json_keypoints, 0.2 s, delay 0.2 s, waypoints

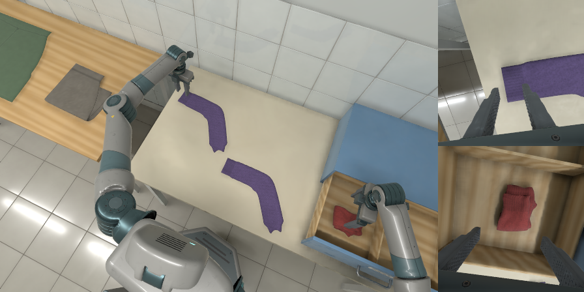R 587 -396 160, 1 0 -100, -98 -21 -1, 113. L 702 536 56, -1 0 -100, 9 -100 0, 43. Base. Camera 121 -89 1264, 33 23 -92, 57 -82 0
{"right": {"points": [586.4, -396.1, 280.3, 652.1, -382.0, 160.7, 522.1, -409.7, 159.9]}, "left": {"points": [702.7, 535.5, 176.4, 704.8, 504.4, 56.4, 699.1, 566.9, 56.5]}, "base": [0.0, 0.0, 0.000]}

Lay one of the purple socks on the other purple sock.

{"right": {"points": [582.2, -264.7, 282.0, 639.5, -244.8, 162.1, 524.9, -283.0, 161.9]}, "left": {"points": [702.0, 536.0, 172.2, 704.7, 504.9, 52.2, 698.9, 567.4, 52.3]}, "base": [0.0, -0.1, 0.000]}
